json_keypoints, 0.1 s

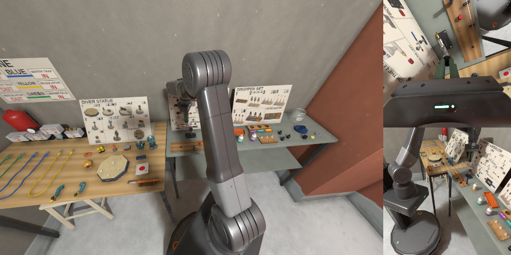R 403 466 166, 0 -1 -100, -92 -38 0, 10. Base. Head 36 42. Camera -102 52 681, 60 44 -67, 59 -80 0
{"arm": {"points": [403.4, 466.8, 285.9, 417.2, 472.0, 165.9, 389.1, 460.3, 166.0]}, "base": [0.0, 0.0, 0.000], "head": [0.636, 0.738]}

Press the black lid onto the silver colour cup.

{"arm": {"points": [403.5, 466.6, 279.4, 412.6, 469.9, 159.4, 394.1, 462.2, 159.5]}}
